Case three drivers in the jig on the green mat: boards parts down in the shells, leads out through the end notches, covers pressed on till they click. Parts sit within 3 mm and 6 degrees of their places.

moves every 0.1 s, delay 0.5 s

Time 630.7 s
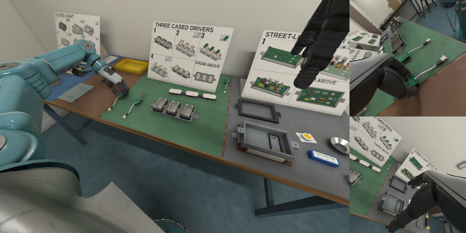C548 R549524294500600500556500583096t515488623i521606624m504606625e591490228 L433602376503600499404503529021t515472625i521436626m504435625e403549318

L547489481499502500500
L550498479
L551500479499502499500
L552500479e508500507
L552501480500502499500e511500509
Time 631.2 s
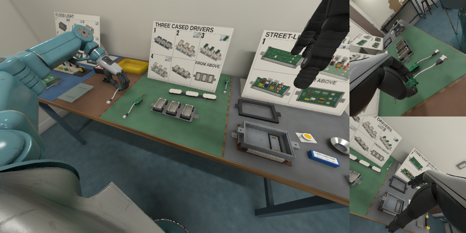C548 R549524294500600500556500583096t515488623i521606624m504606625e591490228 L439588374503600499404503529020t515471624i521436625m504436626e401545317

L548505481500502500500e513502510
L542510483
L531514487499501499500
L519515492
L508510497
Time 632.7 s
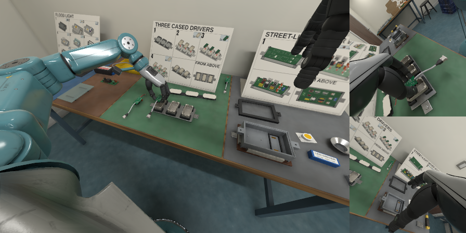C548 R549524294500600500556500583096t515488623i521606624m504606625e591490228 L485591355503600497406504534020t515471624i521436625m504436626e408548322

L500500500
hold
hold
R514500501 Lt500497500m500501499
R529500503 Lt500499500i500501500
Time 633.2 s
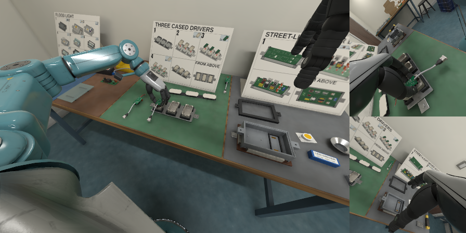C548 R549524294500600500556500583096t515488623i521606624m504606625e591490228 L484596355504600499407504536020t515471624i521436625m504436626e408549321

R542500504 Lt500501500i500499500m500499500
R548500504 Lt500501500i500498500
R548500504 Lt500502500i500497500m500497501
R544501503 Lt500502500i500497500m500497500
R535500503 Lt500506500i500494500m500492500
R524500502 L500498500m500492500
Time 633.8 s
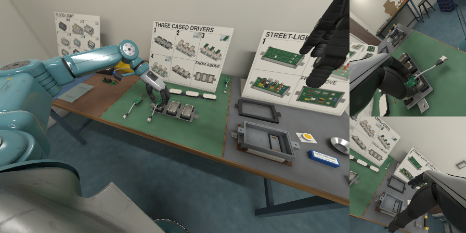C548 R555524295500600500556500583096t515488623i521606624m504606625e595492226 L484596355504600499407504536021t515472625i521436625m504436625e408549321

R512500501 L500488500m500495500
L500477500m500499500
L500474500
L500479499
L500488500m500501500
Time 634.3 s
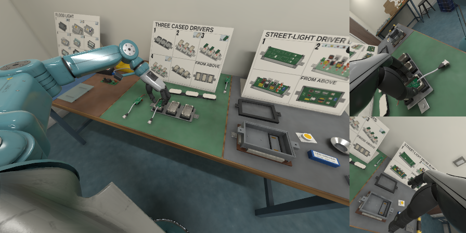C548 R578524297500600500556500583096t515488623i521606624m504606625e605499220 L484596355504600499407504536029t515475625i521431625m504431626e407549321

R500500500 L500496500
hold
hold
B504499503
B515496513
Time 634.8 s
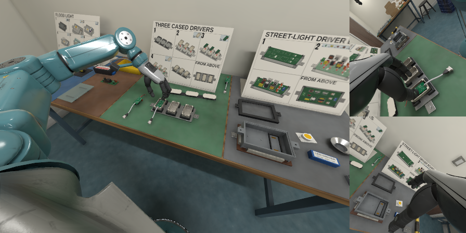C548 R581524297500600500556500583096t515488623i521606624m504606625e606500219 L484586355504600500407504536036t515479625i521428625m504427626e408547322

B529493527
B543490538
B551488545
B554488548
B551488546
B544490539
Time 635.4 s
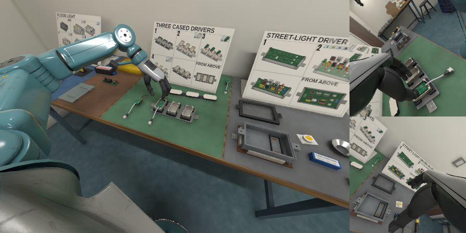C548 R581523297500600500556500583096t515488623i521606624m504606625e607500219 L485585355504600500407504536036t515479625i521428625m504428626e408547323

B531493529
B516496515
hold
hold
hold
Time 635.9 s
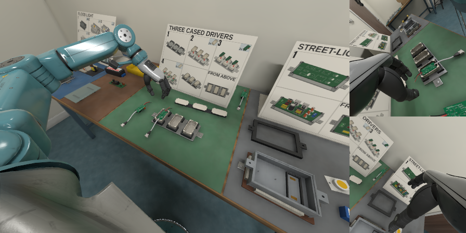C548 R581524297500600500556500583096t515488623i521606624m504606625e606500218 L484585355504600499407504536036t515479625i521428625m504428626e408547322

hold
hold
hold
hold
L498501499
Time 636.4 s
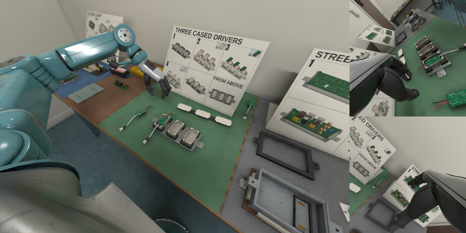C548 R581524297500600500556500583096t515488623i521606624m504606625e606500219 L484585355504600499407504536036t515479625i521428625m504428626e408547322

L491503496500504500500t500501500i500499500m500499500
L481505491500508500500
L471507487499511500500
L466508485499513500500
L468511486499512501500
L473514488500510501500
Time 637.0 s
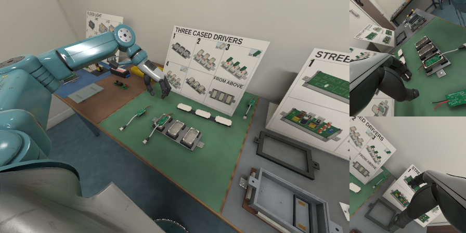C548 R581524297500600500556500583096t515488623i521606624m504606625e606500219 L484585355504600499407504536036t515479625i521428625m504428626e408547322

L482515492500507500500
L490513495499504500500
L496509498
L499503500500501501500
L500500500
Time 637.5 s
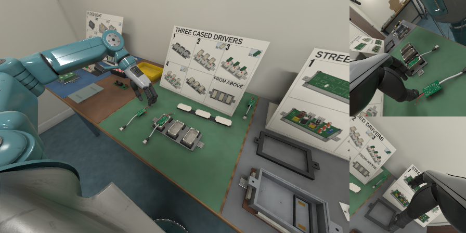C548 R581524297500600500556500583096t515488623i521606624m504606625e606500219 L470589348503600498415504553038t515479625i521427625m504427626e400546316

L500500500500500500500
L500500500
L500501500
L498508498
L497515495500501500500
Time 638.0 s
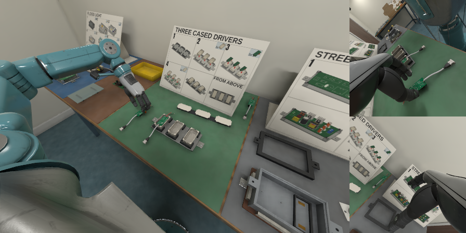C548 R581524297500600500556500583096t515488623i521606624m504606625e606500219 L465595346503600497419504559038t515479625i521427625m504427626e398546314

L496517495500502500500
L497514496
L498508498
L499502499
hold
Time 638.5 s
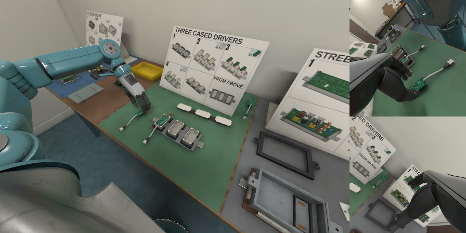C548 R581524297500600500556500583096t515488623i521606624m504606625e606500219 L464596345503600497419504559038t515479625i521427625m504427626e397547313

hold
Lt500496500i500502500m500504500
Lt500494500i500508500m500506500
Lt500494500i500510500m500506500
Lt500495500i500505500m500506500
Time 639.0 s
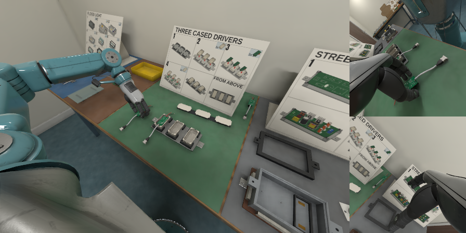C548 R581524297500600500556500583096t515488623i521606624m504606625e606500219 L463602344503600497421504561038t515479625i521427625m504427626e396547312

Lt500495500i500504500m500505500
Lt500497499m500502499
L500498500t500497499
L501485500t500496499i499504499m500502499
L504470498
L515463491
